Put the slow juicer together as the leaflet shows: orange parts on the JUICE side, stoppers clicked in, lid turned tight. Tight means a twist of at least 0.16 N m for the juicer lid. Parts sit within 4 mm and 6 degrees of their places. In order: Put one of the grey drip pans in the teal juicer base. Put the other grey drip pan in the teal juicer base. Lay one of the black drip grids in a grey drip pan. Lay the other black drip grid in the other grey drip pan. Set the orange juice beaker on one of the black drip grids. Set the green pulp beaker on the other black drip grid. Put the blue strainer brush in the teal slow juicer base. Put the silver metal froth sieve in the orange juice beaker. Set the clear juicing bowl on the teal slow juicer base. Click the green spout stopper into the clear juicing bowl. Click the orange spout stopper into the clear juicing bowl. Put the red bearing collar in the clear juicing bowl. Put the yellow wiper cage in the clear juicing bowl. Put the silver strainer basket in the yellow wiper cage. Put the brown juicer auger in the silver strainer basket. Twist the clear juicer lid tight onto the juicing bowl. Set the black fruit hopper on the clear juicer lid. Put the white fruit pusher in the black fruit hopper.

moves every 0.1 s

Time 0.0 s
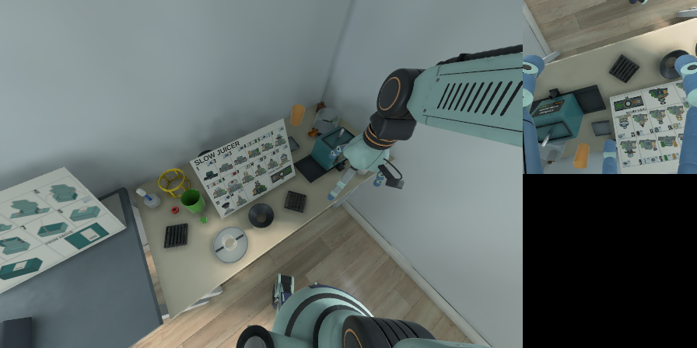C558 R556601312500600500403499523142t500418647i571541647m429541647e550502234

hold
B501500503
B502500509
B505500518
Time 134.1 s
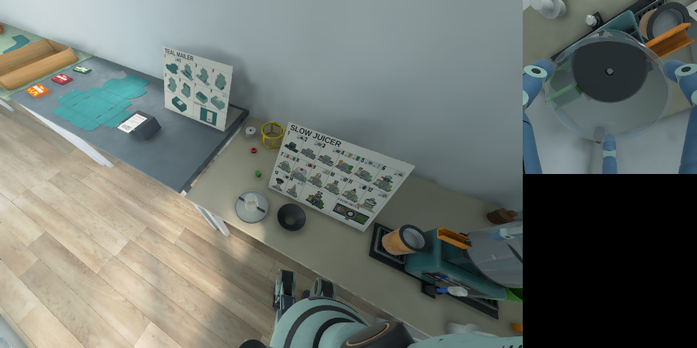C558 R645598263500600500496500600125t500428648i560534647m440534647e567506238

R500516502
R500518501499500500500
R500515500
R500510500
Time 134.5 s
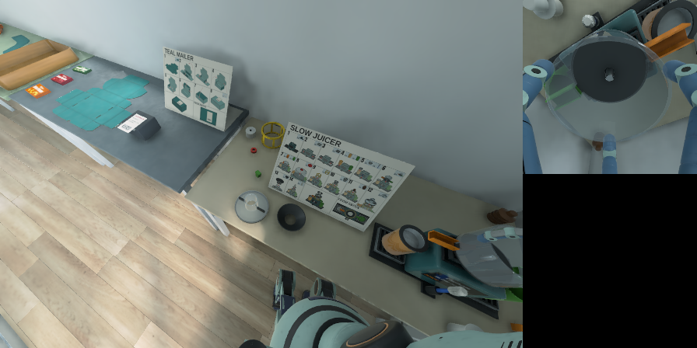C558 R645605263500600499496501600125t500428648i561534647m440534647e570507240

R500509500
R500508500
R501506500m531481501
hold
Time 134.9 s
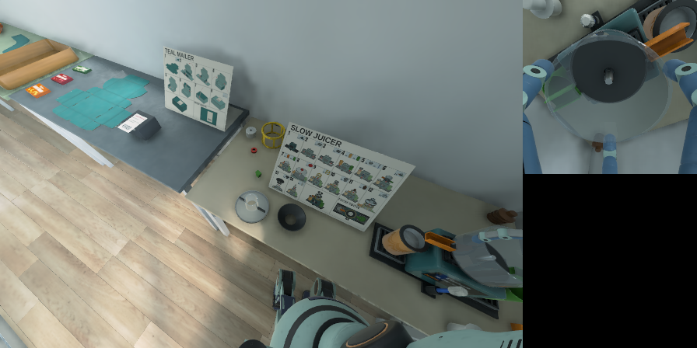C558 R645607264501600499496501600125t500427647i561533647m440534647e571507240

hold
R501499499
R500495498
R500495499
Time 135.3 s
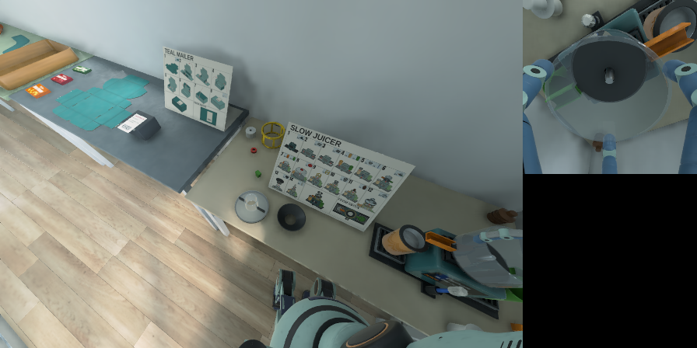C558 R644607263501600499496501600125t500427647i561534647m440534647e570507240

hold
hold
hold
R500501500
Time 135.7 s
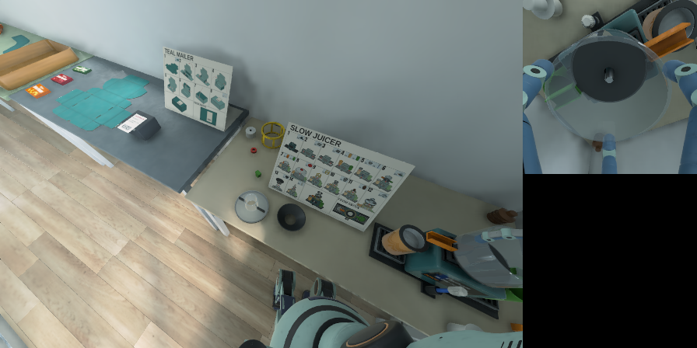C558 R645606263500600499496501600125t500427647i561534647m440534647e570507240

R499504500
R499506500
R500506500
R500506500
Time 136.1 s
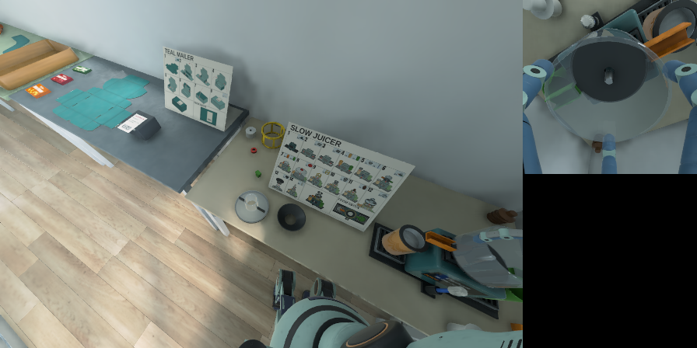C558 R645607264500600499496501600125t500427647i560534647m439534647e571507240

R499506500
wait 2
R499503499
R499500499
R499498500
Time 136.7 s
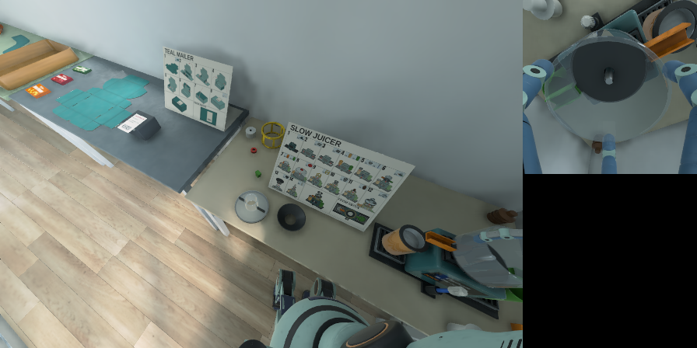C558 R644607263500600499496501600125t500427647i560534647m439533647e571507240

R500497500
R500497501500501500500
hold
R500500501
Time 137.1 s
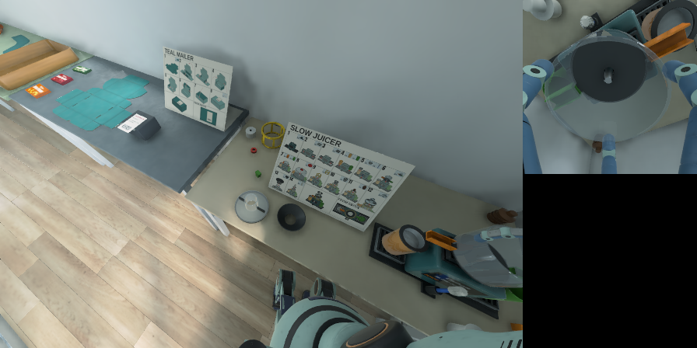C558 R644606264499600499497501600125t500427647i560534647m439533647e571507240

R500501500
R500502500i469480500m531482500
R500503500
R500503500
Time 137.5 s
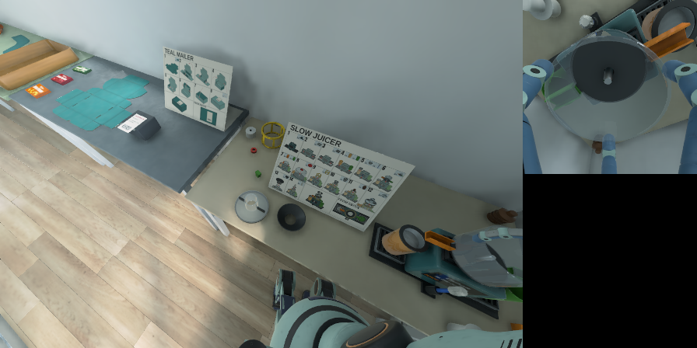C558 R644607264500600499497501600125t500427647i560533647m439533647e571508240

R500503500
R500502500
hold
R500500500
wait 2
R500501500t500512502i484490502m516491502
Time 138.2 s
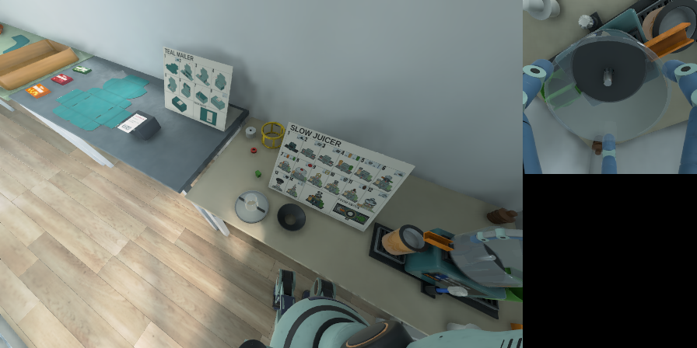C558 R645609264500600499497501600126t500426647i561533647m439534647e572508240

Rt500499500i500500501m500500501
Rt500498500i502501500m498501500
Rt500496500i503502500m497502500
Rt500494500i507505500m493504500
Rt500495500i507505500m494505500
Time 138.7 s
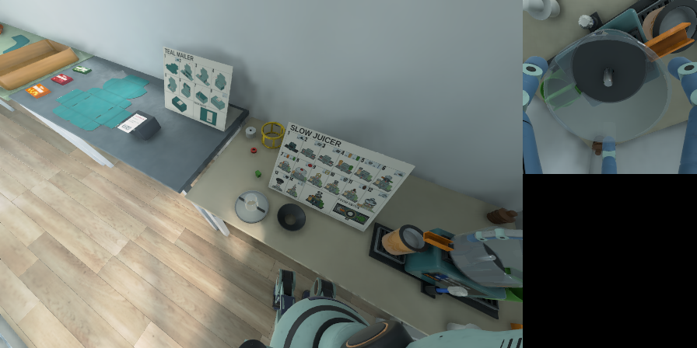C558 R645609264500600499497501600140t500420647i568538647m433537647e572508240

Rt500498500i504503500
hold
R500497500t500501500i499501500m500501500
R500493500
R500488500
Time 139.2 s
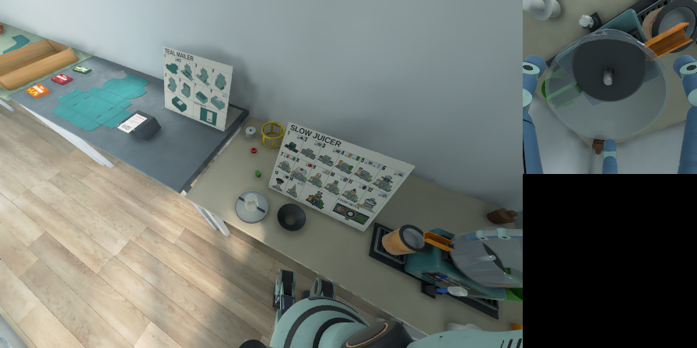C558 R644607264500600499496501600142t500420647i569540647m431540647e571508240

R500483500
R500482500
R500485500
R500491500
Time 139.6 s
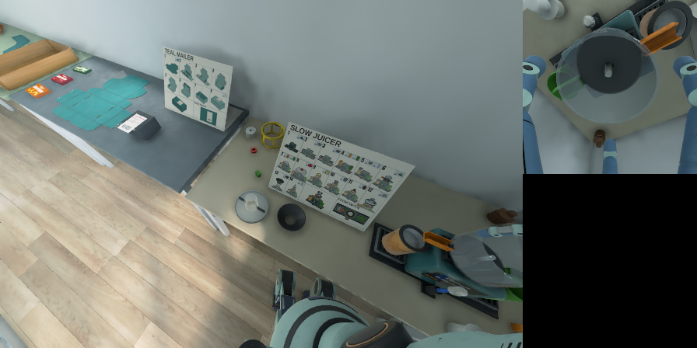C558 R644600264500600499496501600142t500420647i569540647m431540647e569507239

hold
hold
hold
R495497503t500511500i491494500m509495500
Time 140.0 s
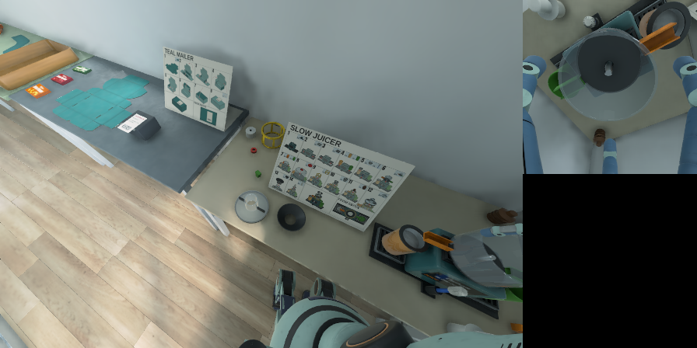C558 R644599264500600499497501600142t500420647i568540647m431540647e568506239

R488494507500502500500
R477495513501504499500t500510499i491495499m508495499
R468498519501505499500t500506499i492495499m507495499
R464501521501505499500t500505499i491495499m508495499
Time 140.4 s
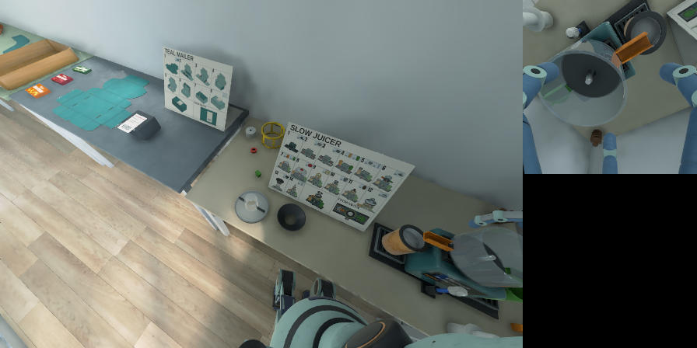C558 R633598271501600499503501600114t500434647i556532647m443532647e561505237

R464504522501505500500t500505500i490494500m509495500
R464507521501505500500t500506500i489494500m510494500
R464510521501506500500t500508500i489494500m510494500
R464510521501506500500t500508500i489494500m510494500
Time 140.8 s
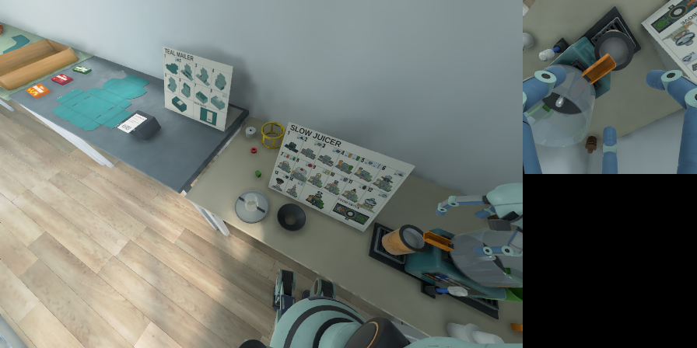C558 R617601280502600500511500599090t500442646i543525646m455526647e553503234

R465510521502505500500t500508500i490494500m510494500
R465510521502505500500t500508500i490494500m510494500
R464510521501505500500t500508500i490494500m511494500
R464511521501505500500t500511500i496498500m510495500
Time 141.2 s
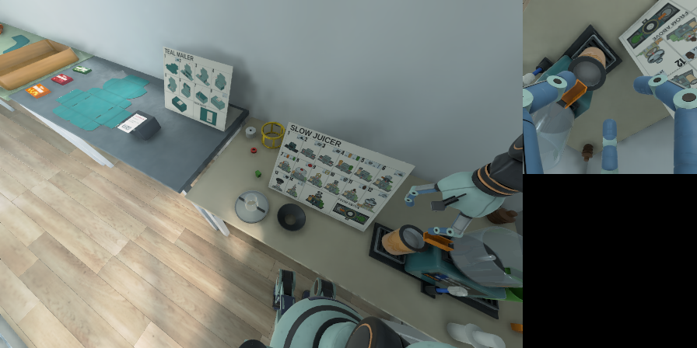C558 R602606289503600501519498598065t500452646i531518647m467519647e550502232

R465511521502506500500t500512500i496498500m505498500
R465510521502506500500t500512500m503498500
R464510521502505500500t500502500i495497499m505497499
R464511521502505500500t500512497i481489493m519489493
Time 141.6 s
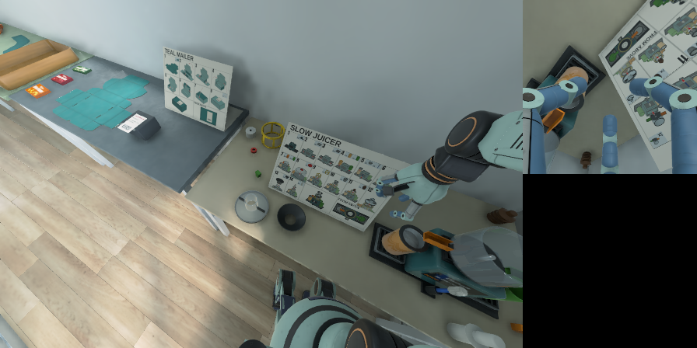C558 R586610298505600503528496596049t500463646i527516646m474515646e550502231

R464511521501505500500t500505499i495497498m506497498
R465511522501505501500t500516496i486492494m514492494
R465511522502505501500t500498502i510506504m489506504
R465511521502505500500m489506504
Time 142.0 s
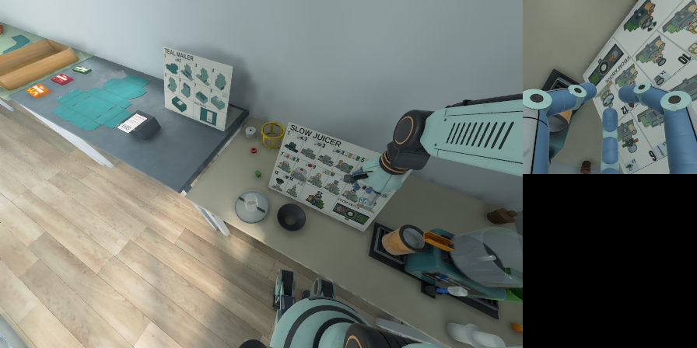C558 R570615308506600504535494593033t500473645i520512644m480512645e551503236

R464510521502506500500
R464511521502506500500
R465511521501505501500
R464511522501505501500i501500500
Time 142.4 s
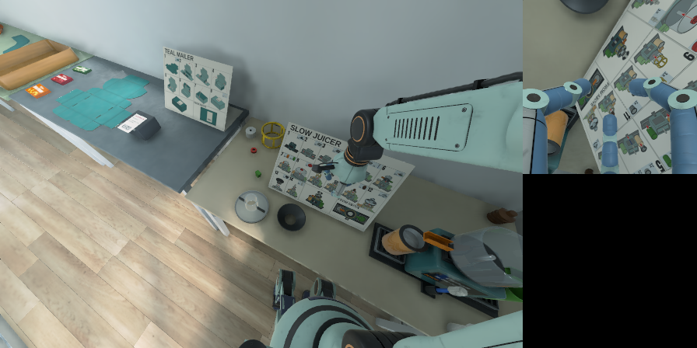C558 R555620317506600505543493590048t500468647i528516647m472516647e551505244

R464511522502505500500
R464511521502505500500
R465511520502506501500
R464511521502506501500
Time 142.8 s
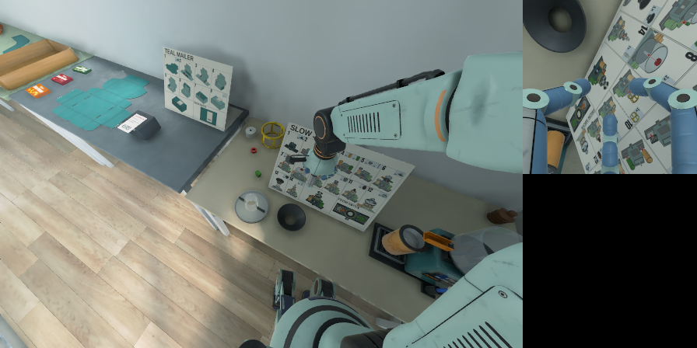C558 R539625326507600506551491586048t500468647i528516647m472516647e547509254

R464511521501505500500
R464511521501505500500
R464511521502505500500
R465511520502505500500
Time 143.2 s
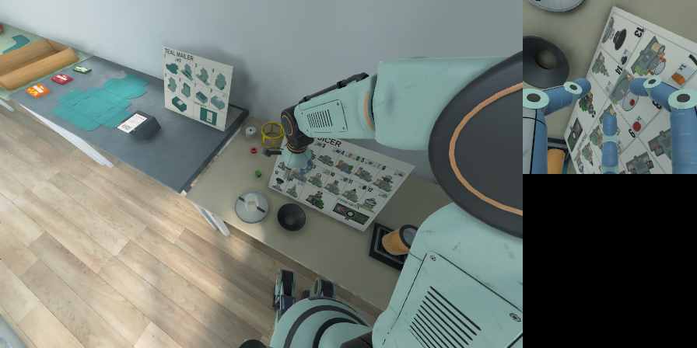C558 R523629336509599507557489581048t500468647i528516647m472516647e541515265

R465511520502505501500
R465511521502505501500
R465511521502506500500
R465512520502506500500
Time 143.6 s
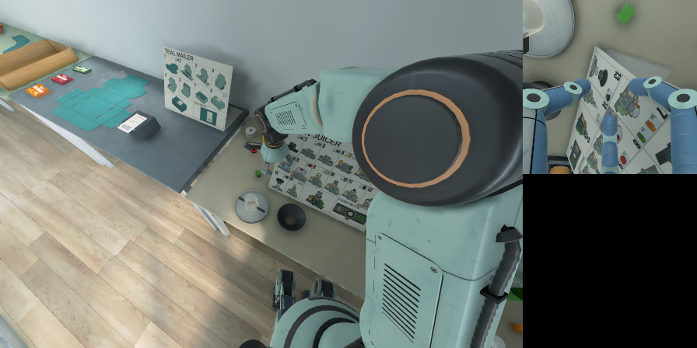C558 R508634345510599508564487575048t500468647i528516647m472516647e533522274

R465514519502505500500
R469520518502504500500
R472526516501504501500
R478532513501503501500
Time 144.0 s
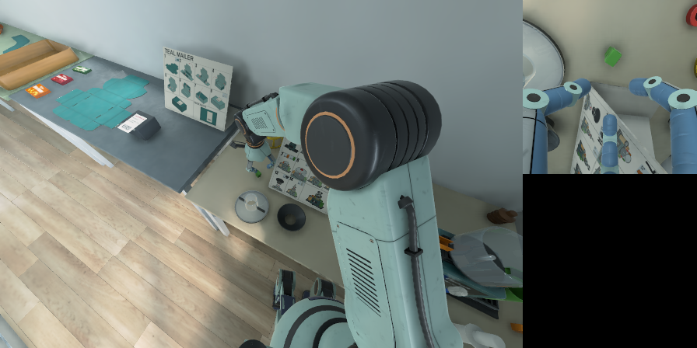C558 R495644353510599509569487571048t500468647i528516647m472516647e524533283

R485534509501502500500
R492530505501501500500
R496521502
R499512500501500501500
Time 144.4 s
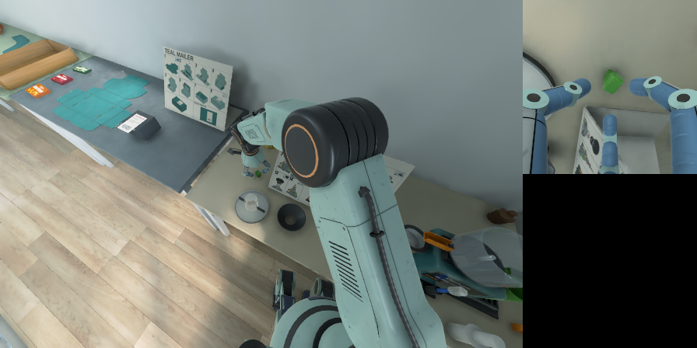C558 R491655355511599509570486570048t500468647i528516647m472516647e519541289

hold
hold
hold
R500504501500503500500
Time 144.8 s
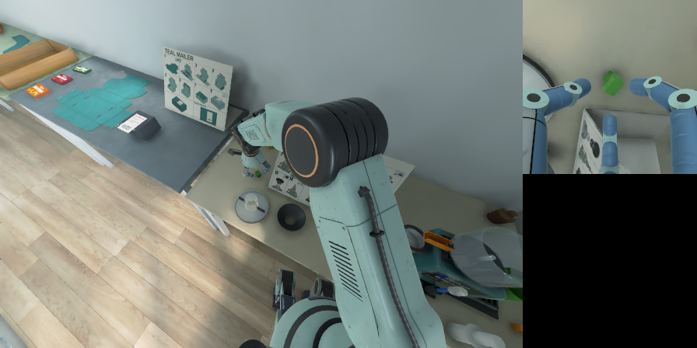C558 R491656355510599510571486569048t500468647i528516647m472516647e519542289

R500509501500505500500
R500514501500505500500
R499516501500504500500
R499514501
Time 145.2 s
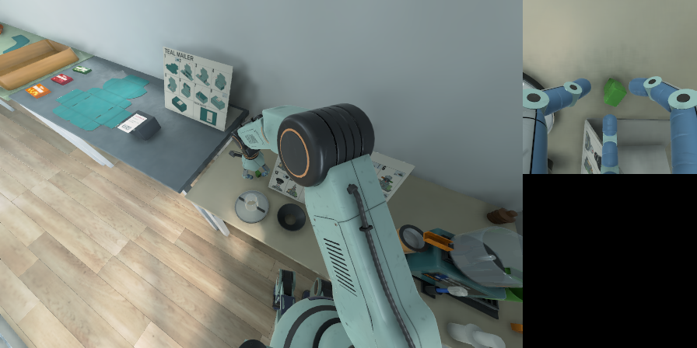C558 R491662355511599509575486564048t500468647i528516647m472516647e518545291

R500512500
R501507500
hold
R500500500
hold
Rt500506500i495497500m505497500
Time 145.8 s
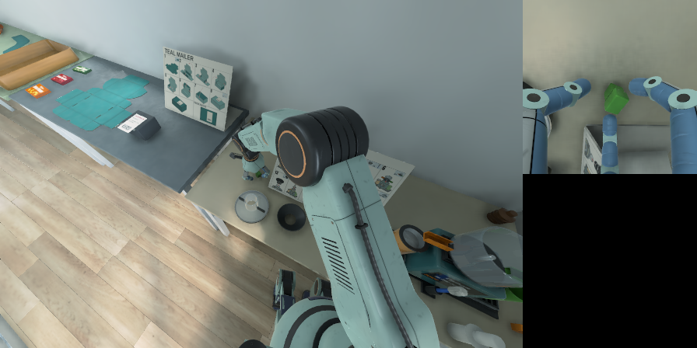C558 R491664356511599509575486564048t500468647i528516647m472516647e517547292

hold
Rt500506500m505497500
Rt500506500i495497500m505497500
Rt500506500i495497500m505497500
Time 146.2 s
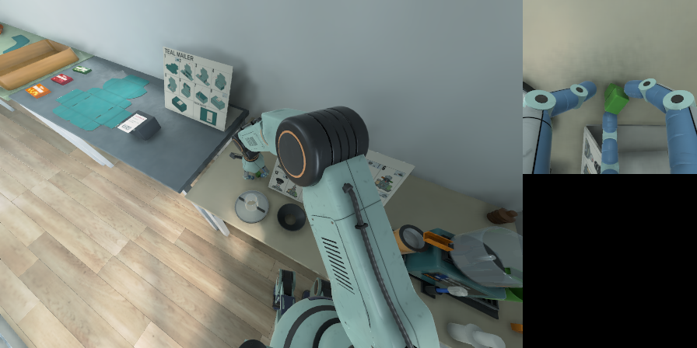C558 R491664356511599509575486564035t500476647i523513647m478513647e517547292

Rt500506500i495497500m505497500
Rt500506500i495497500m505497500
Rt500506500i499500500m501500500
Rt500506500
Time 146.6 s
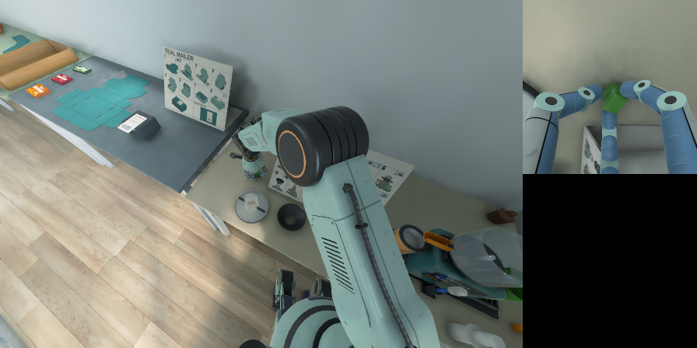C558 R491664356511599509575486564025t500483647i520510648m481510648e517547292

Rt500506500
Rt500506500m501500499
Rt500506500
Rt500506499
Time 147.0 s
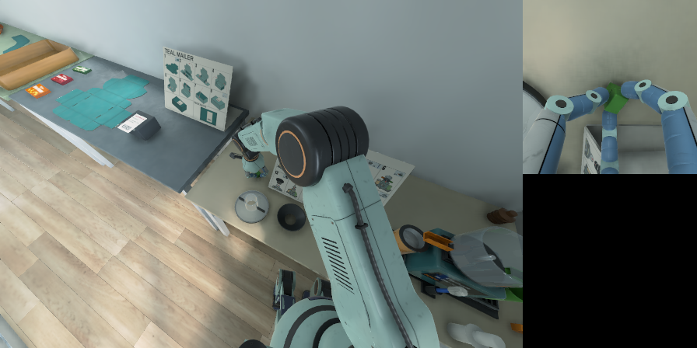C558 R491664356511599509575486564021t500491647i520511647m480511647e517547292

Rt500501499i497499499m503499499
Rt500512493i481489491m518490491
Rt500522484i468481477m532482478
R500499500t500529477i461478466m539478467
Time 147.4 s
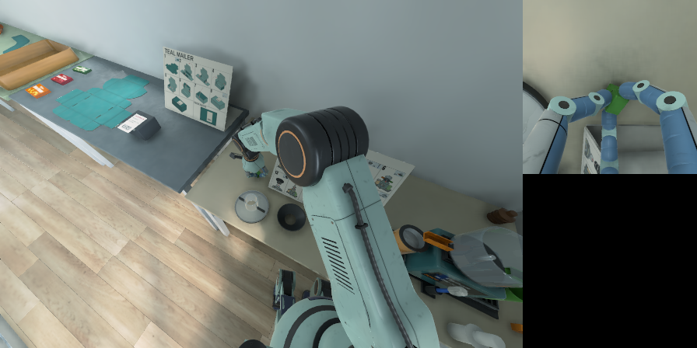C558 R491664356511599509575486564015t500495645i518509646m482509646e517547292

R500491500t500527479i461480468
R500482500i462480469m538480469
R503470498500499500500t500525481
R507461496500498500500
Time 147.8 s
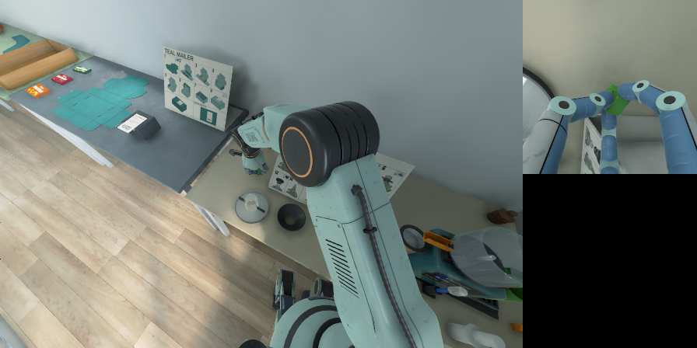C558 R492657355511599509575486565013t500496644i518509646m483509646e519542289

R514454493499496500500
R521454488498494500500
R529458483498491500500
R536465479498489500500
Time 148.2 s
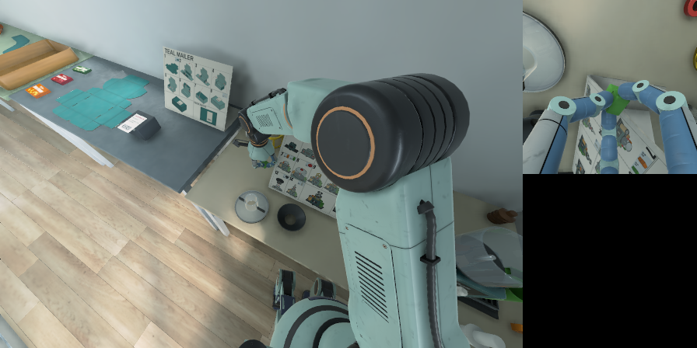C558 R500637350509599509569487572013t500496644i518509646m483509646e527528280

R541472477498487500500
R544478474498486500500
R546482473498486500500i461481468m538481468
R547483473498485500500
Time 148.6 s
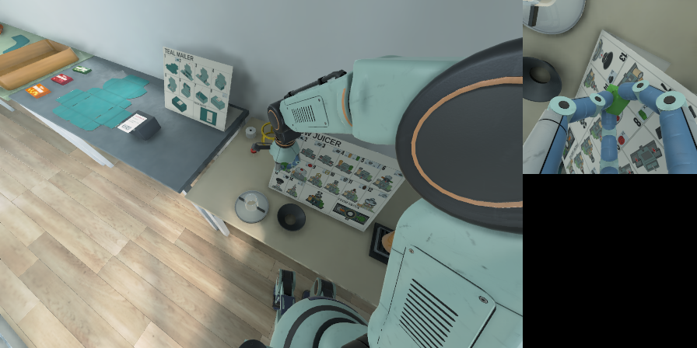C558 R519627339507599509553489584013t500496644i518509646m483509646e539516266

R547483473498485500500
R547483473498485500500
R546483473498486500500
R546483473498486500500
